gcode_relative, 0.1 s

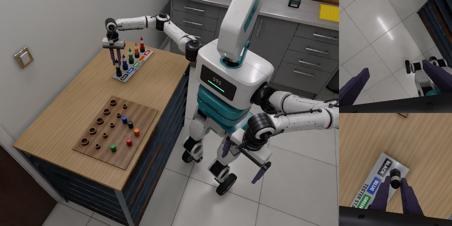R 277 -681 112, 6 6 -100, 69 -72 0, 25. L 388 327 308, 0 0 -100, 0 -100 0, 128. Base. Camera 865 448 1129, -43 -46 -78, -74 67 1

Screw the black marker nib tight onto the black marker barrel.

T1 G91 G1 X-0.1 Y0.0 Z-2.7 A0.0 B0.0 C0.0 S19.5
